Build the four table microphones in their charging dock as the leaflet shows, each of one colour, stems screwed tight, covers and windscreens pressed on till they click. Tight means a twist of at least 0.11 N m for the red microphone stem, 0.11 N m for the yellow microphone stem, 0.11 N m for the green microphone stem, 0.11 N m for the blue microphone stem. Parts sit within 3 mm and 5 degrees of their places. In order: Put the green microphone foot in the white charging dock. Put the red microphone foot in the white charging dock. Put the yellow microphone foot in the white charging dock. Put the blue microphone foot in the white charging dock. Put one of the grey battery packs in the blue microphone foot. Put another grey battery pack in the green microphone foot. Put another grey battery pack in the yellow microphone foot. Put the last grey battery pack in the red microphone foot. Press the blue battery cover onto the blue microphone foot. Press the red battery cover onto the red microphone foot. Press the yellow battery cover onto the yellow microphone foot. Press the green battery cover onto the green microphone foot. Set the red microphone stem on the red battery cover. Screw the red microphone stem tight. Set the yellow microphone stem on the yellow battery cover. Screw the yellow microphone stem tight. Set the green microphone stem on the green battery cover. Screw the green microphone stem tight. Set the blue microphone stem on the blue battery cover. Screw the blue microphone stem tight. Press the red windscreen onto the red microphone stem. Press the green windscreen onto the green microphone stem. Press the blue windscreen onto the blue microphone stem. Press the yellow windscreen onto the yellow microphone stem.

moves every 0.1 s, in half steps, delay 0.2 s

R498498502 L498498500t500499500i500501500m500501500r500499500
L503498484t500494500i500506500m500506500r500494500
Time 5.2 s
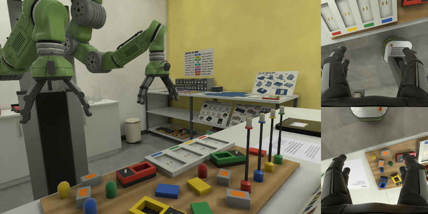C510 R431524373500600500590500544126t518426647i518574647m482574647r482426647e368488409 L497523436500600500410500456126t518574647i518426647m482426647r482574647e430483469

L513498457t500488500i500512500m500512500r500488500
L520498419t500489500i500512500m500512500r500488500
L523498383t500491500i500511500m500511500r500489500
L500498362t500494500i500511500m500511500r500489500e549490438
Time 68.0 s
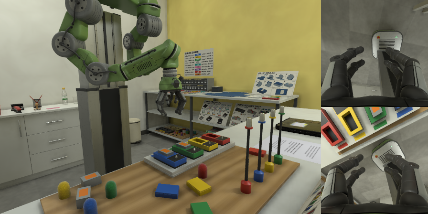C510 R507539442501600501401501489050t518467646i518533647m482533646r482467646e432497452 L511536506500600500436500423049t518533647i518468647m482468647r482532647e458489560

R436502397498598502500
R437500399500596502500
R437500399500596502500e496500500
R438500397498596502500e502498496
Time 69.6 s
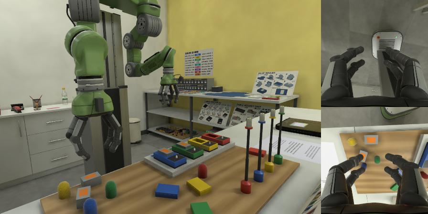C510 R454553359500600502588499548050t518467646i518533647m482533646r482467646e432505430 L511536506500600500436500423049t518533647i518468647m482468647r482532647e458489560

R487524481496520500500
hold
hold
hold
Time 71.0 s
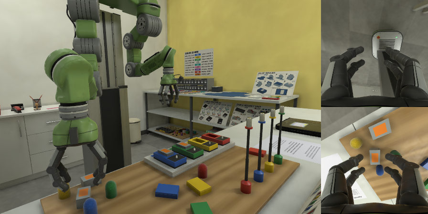C510 R451559353500600500595500532050t518467646i518533647m482533646r482467646e432506427 L511536506500600500436500423049t518533647i518468647m482468647r482532647e458489560

R502542506i500495500r500505500
R500528502t500505500i500495500m500495500r500504500
R500514500t500505500i500495500m500495500r500504500
Ri500495500m500495500r500504500
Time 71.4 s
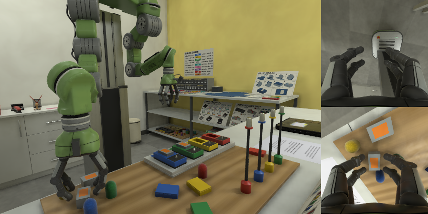C510 R451568354500600500595500532037t518473646i518527647m482527646r482472646e432507428 L511536506500600500436500423049t518533647i518468647m482468647r482532647e458489560

Rt500505500i500495500m500495500r500504500
R500500502t500504500i500495500m500495500r500504500
Rt500504500i500495500m500495500r500504500
Rt500499500i500499500m500499500r500504500
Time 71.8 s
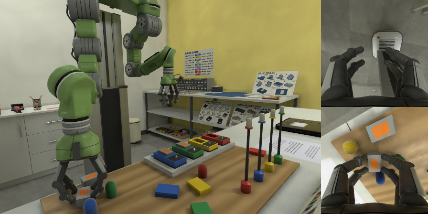C510 R451568354500600500595500532028t518478647i518522647m482522647r482476646e432507428 L511536506500600500436500423049t518533647i518468647m482468647r482532647e458489560

Rt500501500i500499500r500500501
Rt500508497i500489496m500490496r500509497
Rt500515495i500479492m500479492r500519493
Rt500520492i500472488m500473489r500526489
R502494502i500474489
R513468513500498500500m500476490
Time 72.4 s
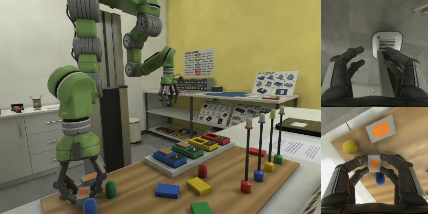C510 R451568354500600500595500532024t518479646i518519646m482519646r482479646e432507428 L511536506500600500436500423049t518533647i518468647m482468647r482532647e458489560

R528438528500496500500
R549428546500494500500
R566436561500492500500
R579462572502490500500
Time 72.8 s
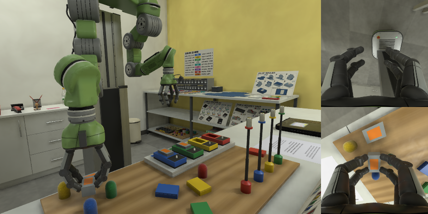C510 R456558358500600499594500534024t518479646i518519646m482519646r482479646e433507431 L511536506500600500436500423049t518533647i518468647m482468647r482532647e458489560

R586484579502488500500
R588498583502488500500
R588500583502488498500
R588500583502488498500
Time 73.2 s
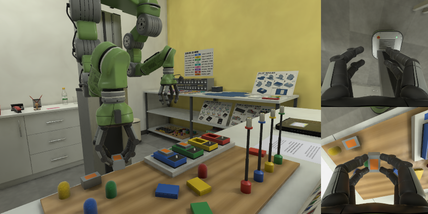C510 R476554376499600499591501542024t518479646i518519646m482519646r482479646e435507438 L511536506500600500436500423049t518533647i518468647m482468647r482532647e458489560

R588498581500488498500
R590498583500488498500
R590498583502488498500
R590500583502488498500
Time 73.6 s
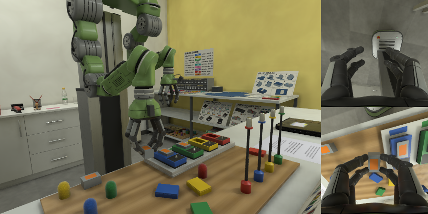C510 R494553392500600499587501549024t518479646i518519646m482519646r482479646e437508442 L511536506500600500436500423049t518533647i518468647m482468647r482532647e458489560

R588500583502488498500
R590498583500488498500
R588498581500490498500
R588498581502490498500
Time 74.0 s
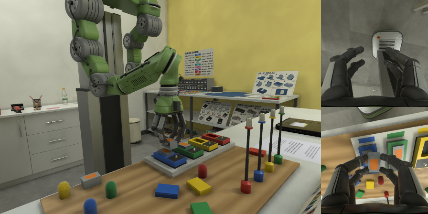C510 R510554406499600499583501556024t518479646i518519646m482519646r482479646e445507443 L511536506500600500436500423049t518533647i518468647m482468647r482532647e458489560

R588498581502488498500
R581498574502488498500
R567500563500490498500
R549508546500494498500
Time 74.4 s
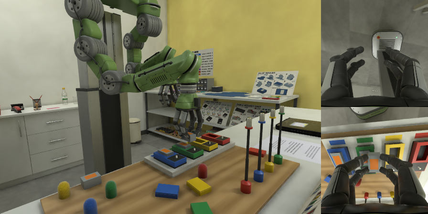C510 R528554422499600500579501562024t518479646i518519646m482519646r482479646e456505444 L511536506500600500436500423049t518533647i518468647m482468647r482532647e458489560

R532518532
R515516517502498498500
hold
hold
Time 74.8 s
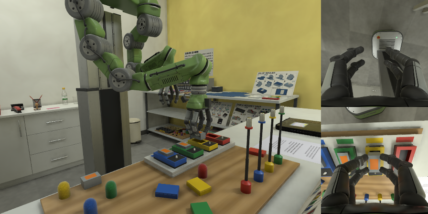C510 R536557429499600500577501564024t518479646i518519646m482519646r482479646e462503445 L511536506500600500436500423049t518533647i518468647m482468647r482532647e458489560

hold
hold
hold
R498498500
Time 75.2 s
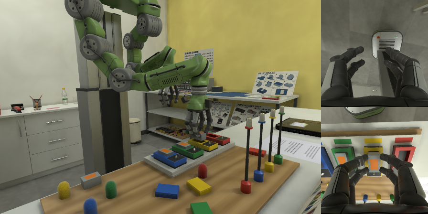C510 R536557429500600500576500564024t518479646i518519646m482519646r482479646e461503445 L511536506500600500436500423049t518533647i518468647m482468647r482532647e458489560

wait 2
R496500498
R494502498
R494504498500498500500
R498506500
R498506500
R498506500
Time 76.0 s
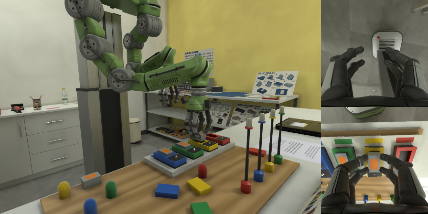C510 R535558429500600500576500565024t518479646i518519646m482519646r482479646e461504445 L511536506500600500436500423049t518533647i518468647m482468647r482532647e458489560

R498506500
R498508502
R498510502
R498510500
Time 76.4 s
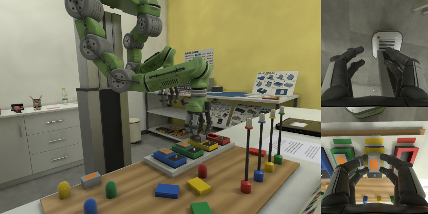C510 R536559429500600500576500565024t518480646i518520646m482519646r482479646e461504445 L511536506500600500436500423049t518533647i518468647m482468647r482532647e458489560

R498510500
R498508500
Rr500525489
hold
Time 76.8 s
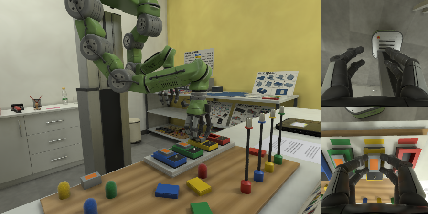C510 R535562429500600500576500565024t518480646i518520646m482519646r482479646e461504445 L511536506500600500436500423049t518533647i518468647m482468647r482532647e458489560

hold
Rt500509497i500487496m500488497r500513496
R498498500t500499500i500499500m500499500r500500501
R498496500i500501500m500501500r500499500
R498496500t500499500i500501500m500501500r500499500
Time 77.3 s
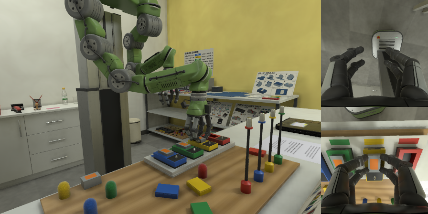C510 R535562429500600500576500565024t518479646i518520646m482520646r482479646e461504445 L511536506500600500436500423049t518533647i518468647m482468647r482532647e458489560

R498494500t500498499i500501499m500501499r500498499
R498490500t500497500i500502500m500502500r500498500
R498478500t500491500i500510500m500509500r500491500
R496468500t500491500i500511500m500511500r500491500
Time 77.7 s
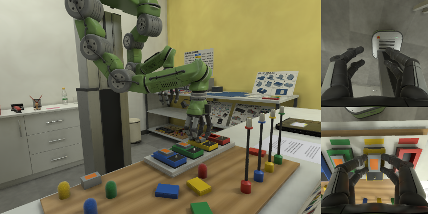C510 R535561428500600500576500565029t518477646i518522646m482522646r482476646e461504445 L511536506500600500436500423049t518533647i518468647m482468647r482532647e458489560

R481474491500492500500t500493500m500509500
R464488477500482500500i500504500
R441498461500472500500
R426500450500462500500
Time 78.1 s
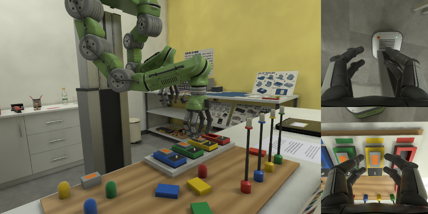C510 R532556426500600500572500569049t518467646i518533646m482532646r482468646e458504445 L511536506500600500436500423049t518533647i518468647m482468647r482532647e458489560

R410500441500454500500
R401500434498450502500
R395500432498448502500
R395500432498448502500
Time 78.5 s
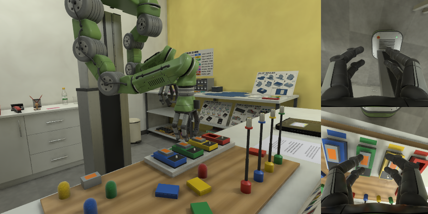C510 R518556417501600500552499586049t518467646i518533647m482532646r482467646e445507445 L511536506500600500436500423049t518533647i518468647m482468647r482532647e458489560

R395500432500448502500
R397500432500448502500
R397500430498448502500
R397502430498448502500
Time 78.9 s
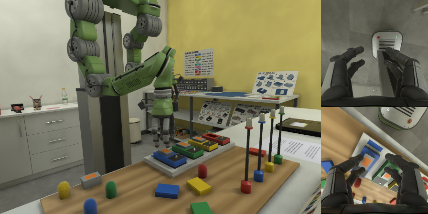C510 R496556403501600501517499599049t518467646i518533647m482532646r482467646e433508447 L511536506500600500436500423049t518533647i518468647m482468647r482532647e458489560

R397502432498448502500
R397500432498448502500
R397500432498448502500
R397500432498448502500
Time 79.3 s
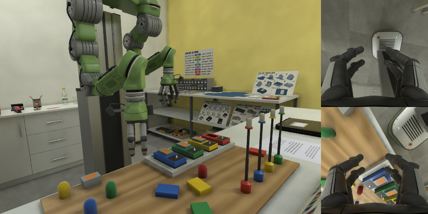C510 R475556389501600501480500598049t518467646i518533647m482532646r482467646e428507449 L511536506500600500436500423049t518533647i518468647m482468647r482532647e458489560

R406500439498452502500
R422502448498460502500
R443512462498470504500
R460518473498480504500
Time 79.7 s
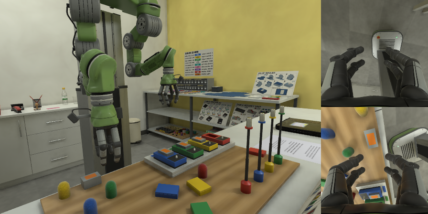C510 R453556375501600501445500584049t518467646i518533647m482532646r482467646e427505447 L511536506500600500436500423049t518533647i518468647m482468647r482532647e458489560

R481514487498490502500
R492506495
hold
hold
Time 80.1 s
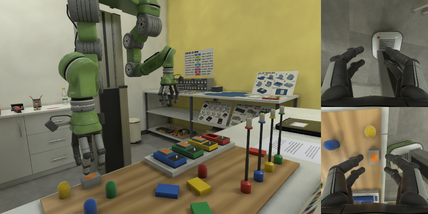C510 R448559372500600500437500578049t518467646i518533647m482532646r482467646e427505445 L511536506500600500436500423049t518533647i518468647m482468647r482532647e458489560

hold
hold
R502500500
hold
hold
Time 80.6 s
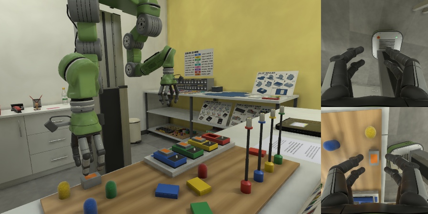C510 R448559372500600500438500578049t518467646i518533647m482532646r482467646e427505446 L511536506500600500436500423049t518533647i518468647m482468647r482532647e458489560

hold
R502522502t500504500i500495500m500496500r500505500
R502542502
R502542502t500504500i500495500m500496500
R500528500500500500500t500504500i500495500m500496500r500505500
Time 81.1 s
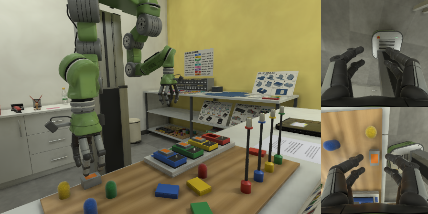C510 R448562372500600500438500578046t518469646i518531647m482531646r482469646e427506446 L511536506500600500436500423049t518533647i518468647m482468647r482532647e458489560

R500514500t500504500i500495500m500496500r500504500
Rt500504500i500495500m500496500r500504500
R500502502t500504500i500495500m500496500r500504500
Rt500504500i500495500m500496500r500504500
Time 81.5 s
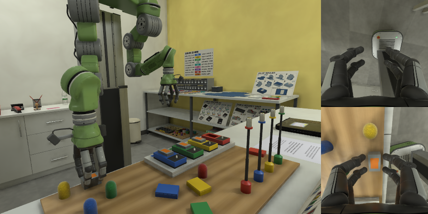C510 R448568372500600500438500578035t518474646i518525647m482526646r482474646e427507446 L511536506500600500436500423049t518533647i518468647m482468647r482532647e458489560

Rt500504500i500495500m500496500r500504500
Rt500504500i500498500m500496500r500504500
Rt500499500i500500499m500496500r500499500
Rt500503499i500494498m500496499r500504499
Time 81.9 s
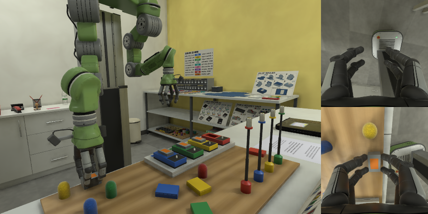C510 R449568372500600500438500578027t518478647i518521647m482522646r482478647e427507446 L511536506500600500436500423049t518533647i518468647m482468647r482532647e458489560

Rt500510496i500483494m500486495r500514495
Rt500517494i500475490m500478491r500525490
R502494502t500519493i500473489m500476490r500527489
R515468511500506500500i500474489
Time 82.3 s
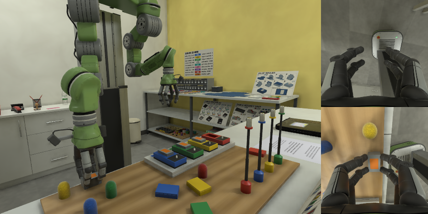C510 R448568372500600500438500578025t518479646i518520646m482520646r482479646e427507446 L511536506500600500436500423049t518533647i518468647m482468647r482532647e458489560

R532440524500514500500m500476490r500525490
R553428538500524500500t500517493
R572438552500532500500
R588462561502538500500
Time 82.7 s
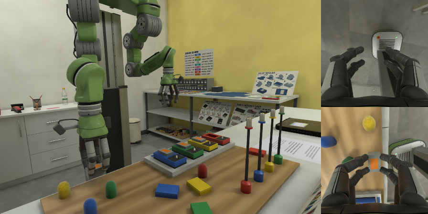C510 R455558376500600499445500583024t518480646i518520646m482520646r482480646e427506448 L511536506500600500436500423049t518533647i518468647m482468647r482532647e458489560

R595486565502540498500
R597498568502542498500
R599500570502542498500
R601498570502544498500
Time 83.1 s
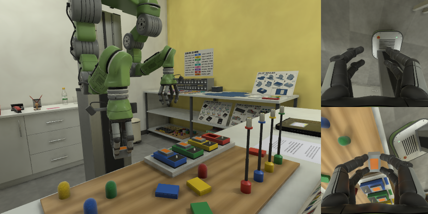C510 R473554389500600499470500595024t518480646i518520646m482520646r482480646e428506449 L511536506500600500436500423049t518533647i518468647m482468647r482532647e458489560

R599500572500544498500
R599500572500542498500
R599498572502542498500
R599498570502542498500
